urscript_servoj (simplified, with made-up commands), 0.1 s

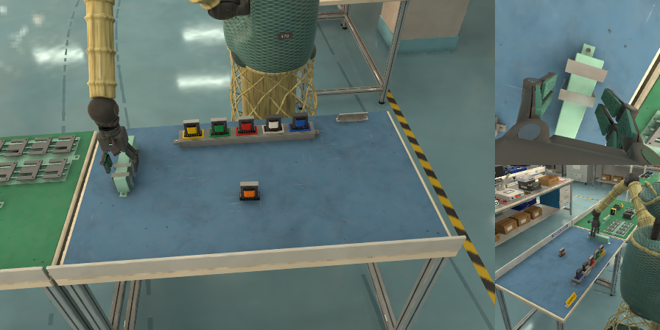R joints 145 40 -18 99 -33 -37 -7, 629 -651 66, 0 0 -100, -10 -100 0, 78. Torso joints 614. Base. Camera 1687 -349 1027, -71 8 -70, 15 99 -4
servoj([2.5258, 0.6908, -0.3075, 1.7277, -0.5688, -0.6436, -0.1155])
rq_move(76)
set_torso([0.614])
set_base([0.000, 0.000, 0.0000])

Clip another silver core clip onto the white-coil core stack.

servoj([2.5180, 0.6924, -0.3049, 1.7264, -0.5692, -0.6366, -0.1151])
set_base([0.000, 0.000, 0.0004])
